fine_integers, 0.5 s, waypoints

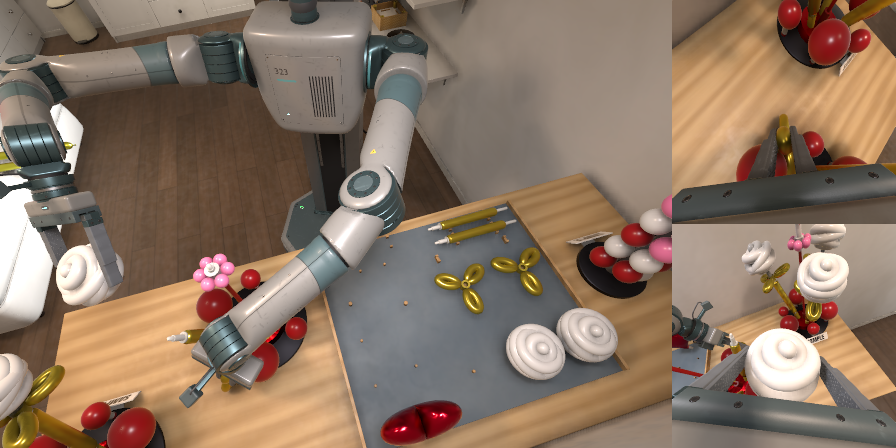R 686 -324 330, 64 24 -73, 2 -96 -29, 118. L 802 -83 112, 15 -31 -94, -28 -93 26, 22. Base. Camera 832 218 882, -51 -13 -85, -16 99 -6
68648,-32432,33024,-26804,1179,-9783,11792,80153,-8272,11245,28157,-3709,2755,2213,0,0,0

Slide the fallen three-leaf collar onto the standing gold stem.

68649,-32436,33026,-26803,1179,-9786,11185,78427,-8176,25359,26497,-9717,3004,1551,-4,1,2
